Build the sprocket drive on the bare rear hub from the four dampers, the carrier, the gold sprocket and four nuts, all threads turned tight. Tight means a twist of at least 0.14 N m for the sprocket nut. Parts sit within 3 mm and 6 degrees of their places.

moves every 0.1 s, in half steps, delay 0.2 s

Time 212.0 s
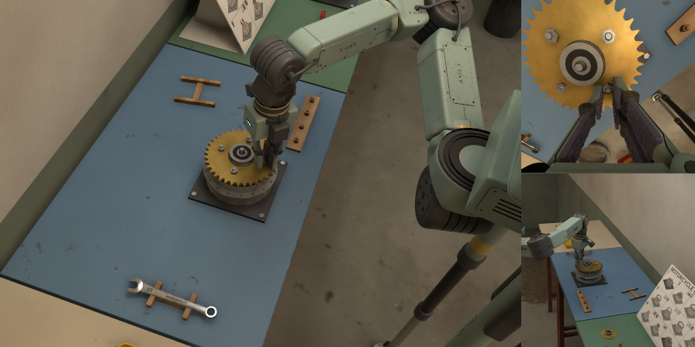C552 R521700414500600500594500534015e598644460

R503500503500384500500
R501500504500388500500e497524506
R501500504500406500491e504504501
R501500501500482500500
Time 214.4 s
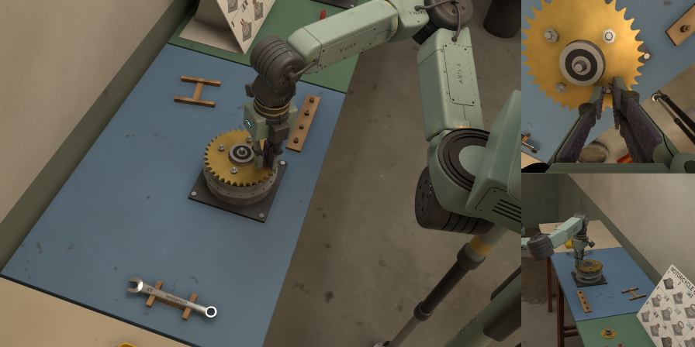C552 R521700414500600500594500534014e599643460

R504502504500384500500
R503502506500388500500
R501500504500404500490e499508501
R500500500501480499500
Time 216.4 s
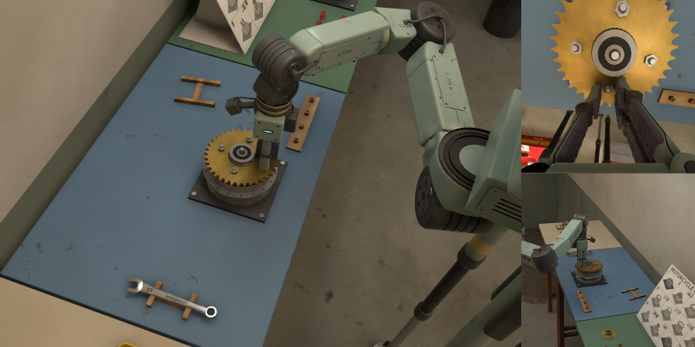C552 R521700416500600500518500598019e597655463

R500502497500576500500
R499500496500600500500
R499498496500610500500
R497498497500612500500e506454486
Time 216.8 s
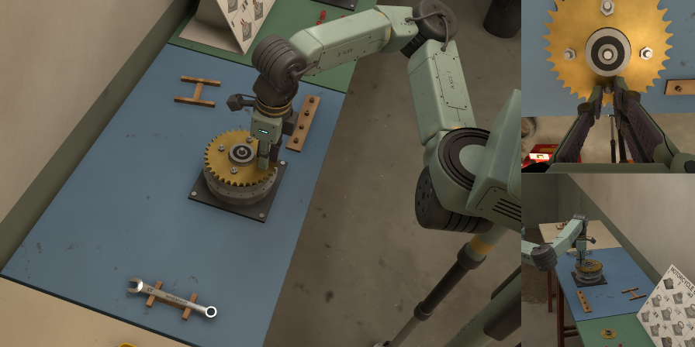C552 R521700415500600500551500586014e598650462

R496498499500594500505
R500498500500520500500
R503498503500438500500
R504500501500392500500
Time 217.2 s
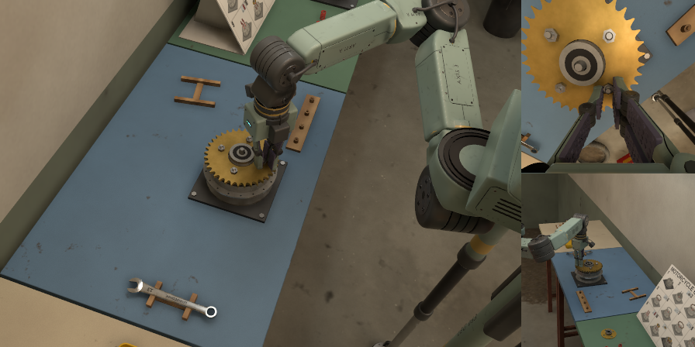C552 R521700414500600500594500534015e599643460

R503502503500382500500
R503500503501388499500
R501500504501406499491e497512503
R499500501500480500500e507474493
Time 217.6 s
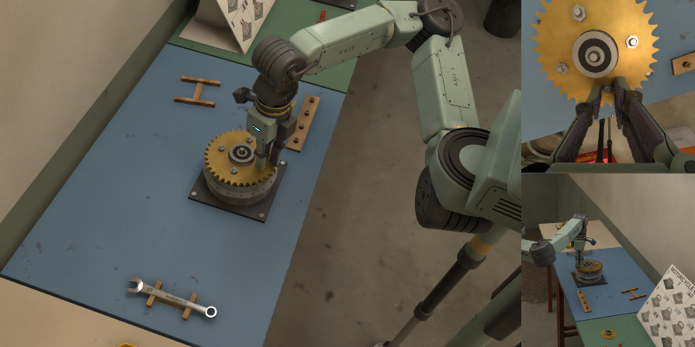C552 R521700415500600500547500588018e597652463

R499500499500564500500
R499500496500608500500
R499500496500616500500
R497500497500612500500e501480493
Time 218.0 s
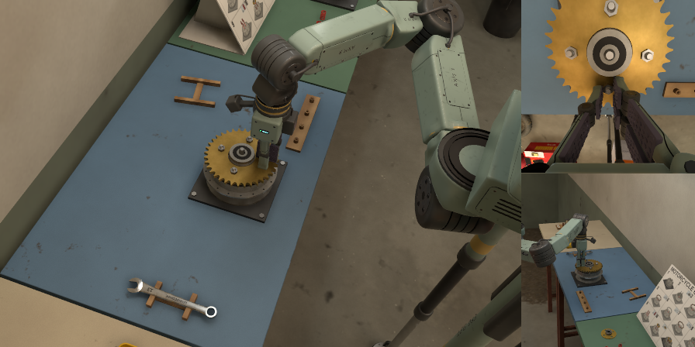C552 R521700415500600500550500587013e599645460

R497500497500596500505e496496499
R500500500500518500500
R504500501500438500500
R504500501500392500500
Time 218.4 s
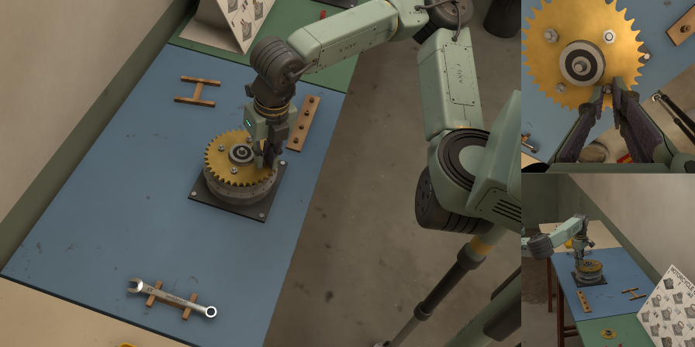C552 R521700415500600500594500534016e599642460

R503500503500384500500e490556516
R501500504500386500500
R501500504500406500491e494528506
R500500500500480500500
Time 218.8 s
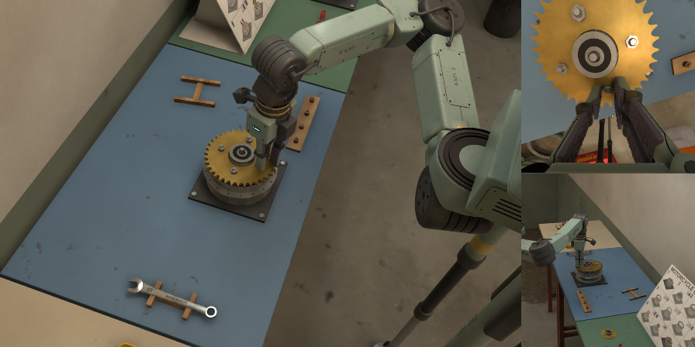C552 R521700415500600500548500588018e597653463

R500500497500562500500
R499500496500608500500
R497500497500616500500
R497500497500612500496e504452484
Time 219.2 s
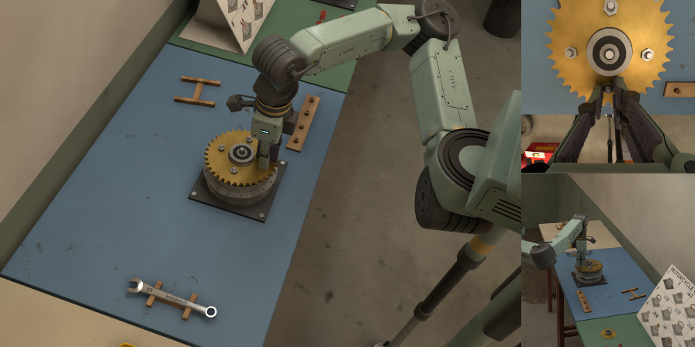C552 R521700415500600500550500587013e599648461

R496500499500596500510e496486496
R500500500501520499506e492522509
R501500501500436500500
R503500503500392500500
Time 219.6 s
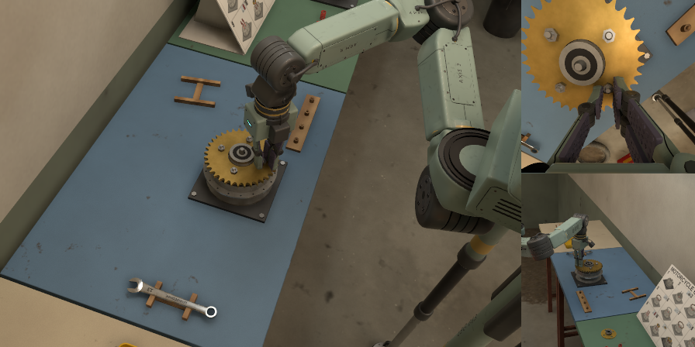C552 R521700414500600500594500534019e598644460

R504500504500384500500
R504500504500386500500e494530506
R501500504500406500490e500504500
R500500500501480499500
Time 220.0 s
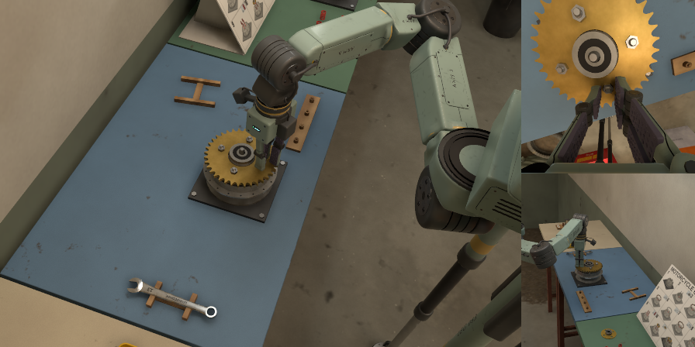C552 R521700415500600500547500588019e597653463

R500500497500562500500
R499500496500608500500
R497500497500616500500
R497500497500614500500e504458484
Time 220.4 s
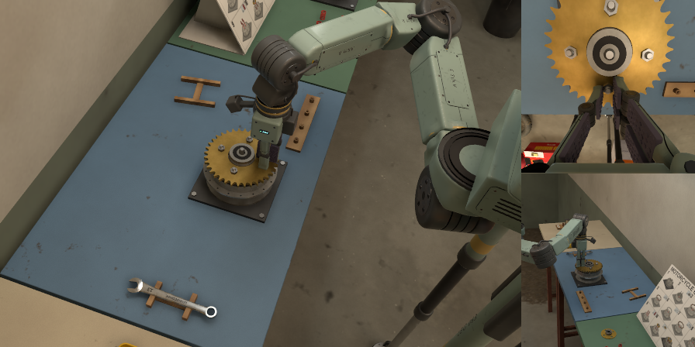C552 R521700415500600500549500587013e599646461

R496500499500598500510e497492497
R500500500500522500506
R503500503500444500500e490542513
R504500501500398500500
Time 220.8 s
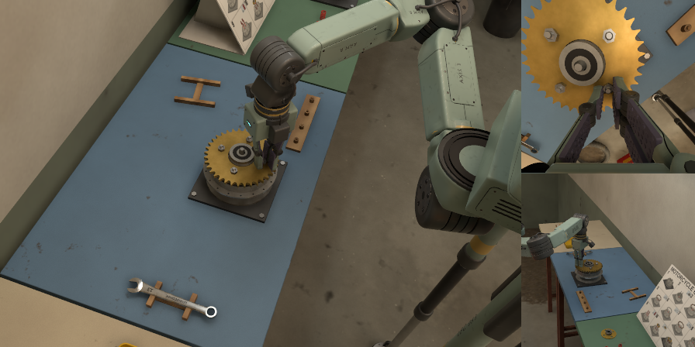C552 R521700414500600500594500534014e599643460

R503500503500390500500
R503500503500392500500
R501500504500406500500e499508501
R500500503501444499500
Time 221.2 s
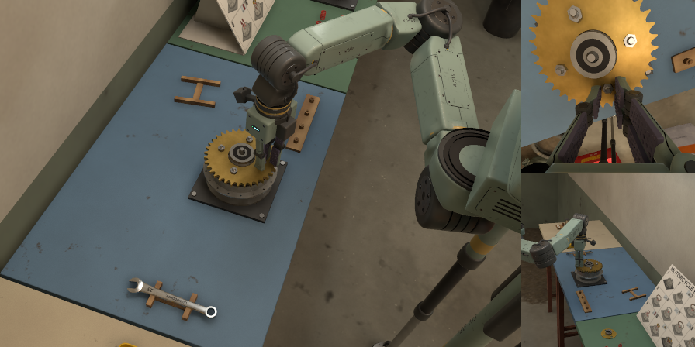C552 R521700415500600500550500586019e597653463

hold
hold
R500500500500500500500
hold
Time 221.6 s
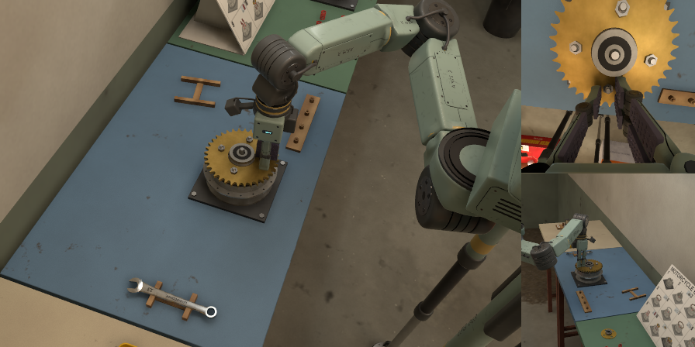C552 R521700415500600500519500598019e597652462

R500500500500502500488
R500500500500508500500
R501500499500516500500
R501500499500522500500
R501500499500526500500
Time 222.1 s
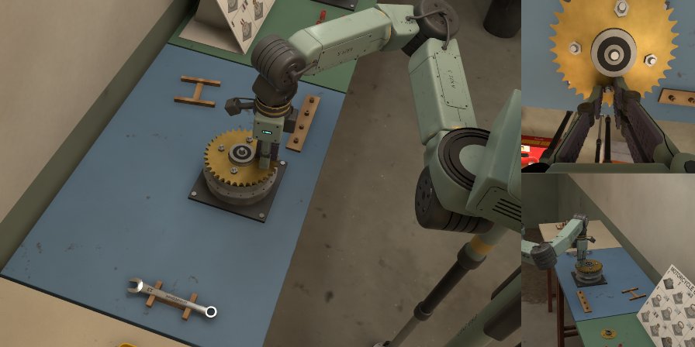C552 R521700415500600500522500598013e597651462

R501500499500530500500
R501500499500534500500
R499500499500538500500
R499500499500538500500
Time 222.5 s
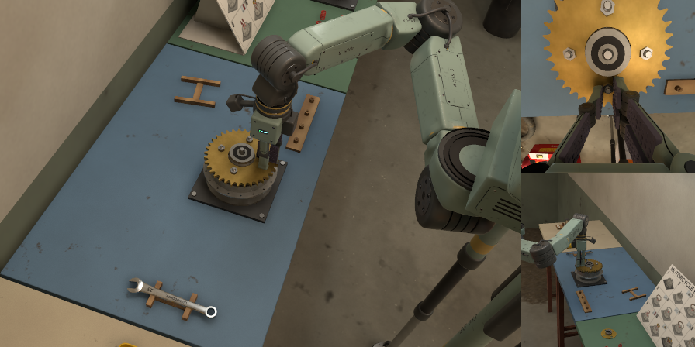C552 R521700415500600500540500591012e598649462

R500500500500532500500
R500500500500490500500
hold
hold
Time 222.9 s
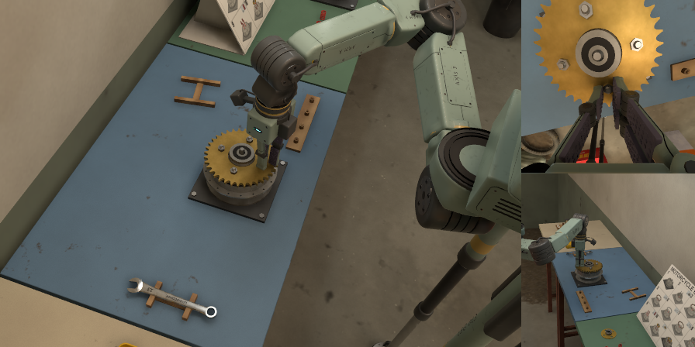C552 R521700415500600500559500581012e598647461

R500500500
hold
R500500500500498500510
R500500500500498500506
hold
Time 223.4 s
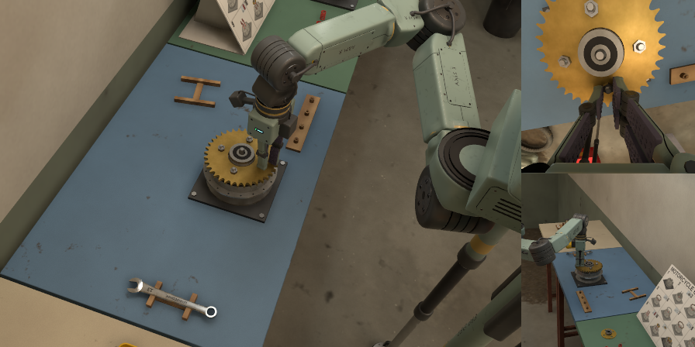C552 R521700415500600500552500586012e598647461

hold
hold
hold
R500470500
R504444501
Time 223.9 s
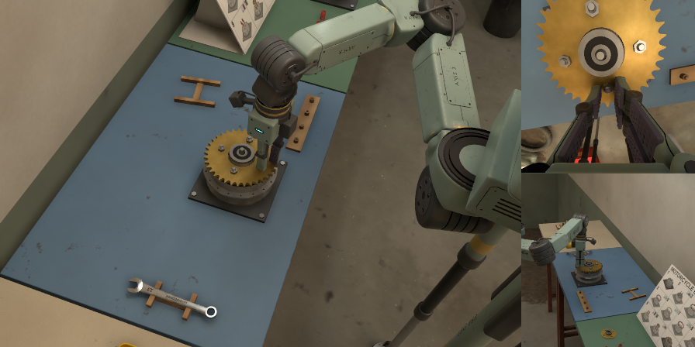C552 R521700415500600500551500586018e598647461

R524428512
R547434524
R570452537
R582476544500500500540
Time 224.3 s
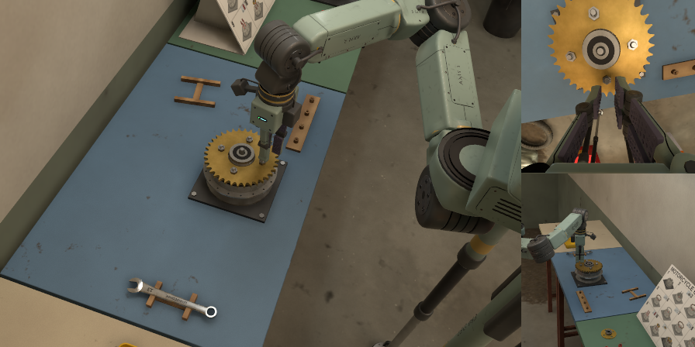C552 R524689417500600500551500586018e604643460

R592486549500500500540e616506476
R591488547500500500540e618498465
R590488546500500497540e618484451
R584490543500500497540e603494452
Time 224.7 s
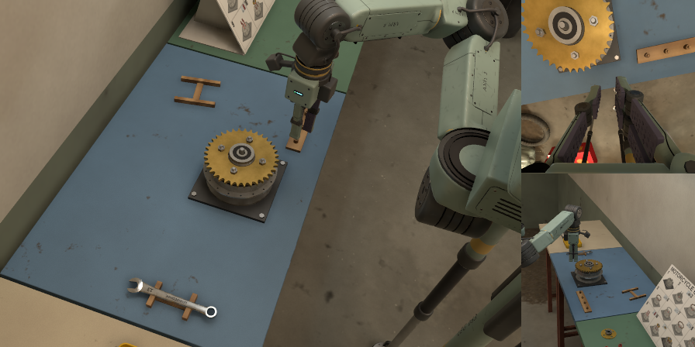C552 R541684426499600500551500586026e627644456

R568490533499500499540e582492454
R545494522500500500540e556486460
R524498512501500499534e529484473
Re510490490
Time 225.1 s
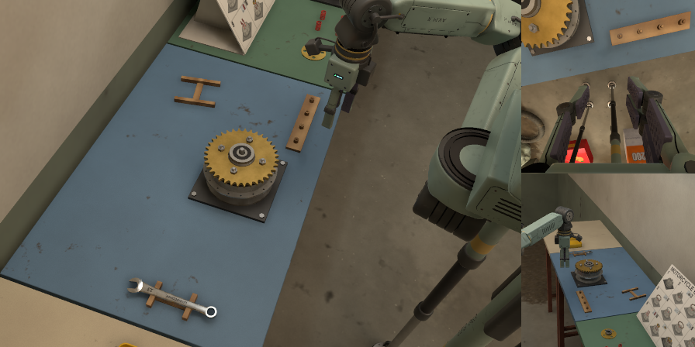C552 R557681434499600500551501586061e645642446

hold
hold
hold
hold
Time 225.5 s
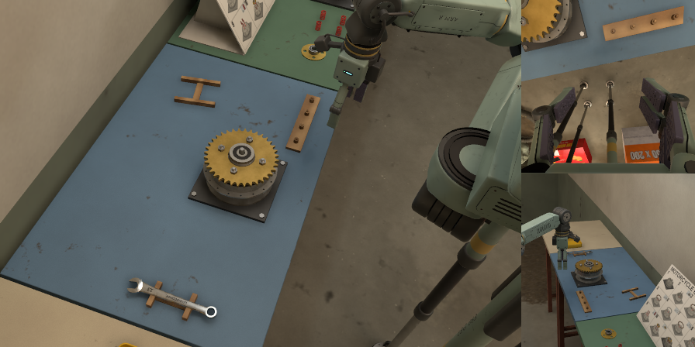C552 R559681435500600500551500586090e646641445

hold
R499502501
hold
hold
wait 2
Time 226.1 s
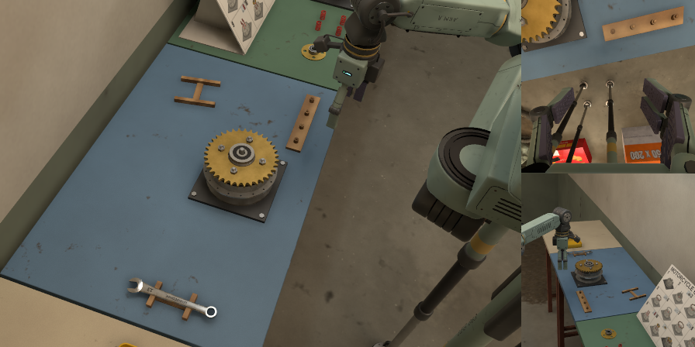C552 R559682435500600500551500586090e646641445

hold
hold
hold
hold
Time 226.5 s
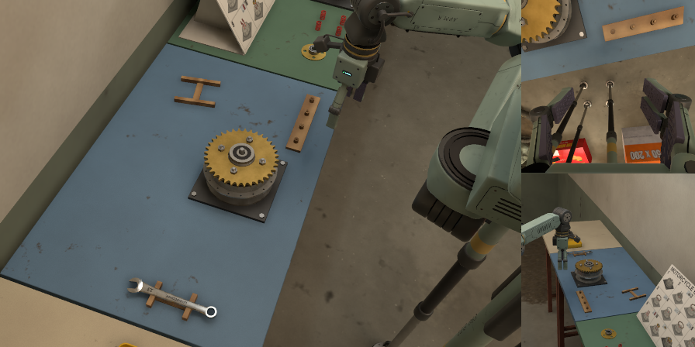C552 R559682435500600500551500586090e646641445

hold
hold
hold
hold
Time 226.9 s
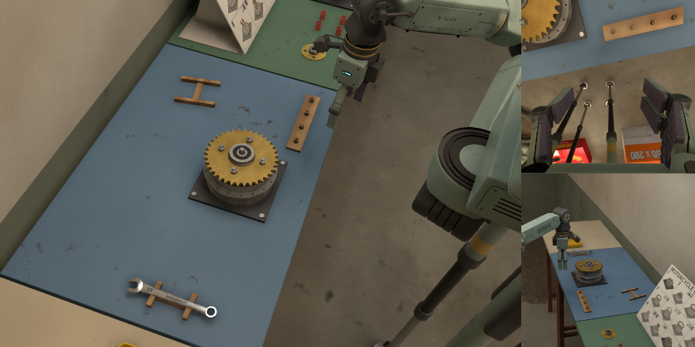C552 R559682435500600500551500586090e646641445

done
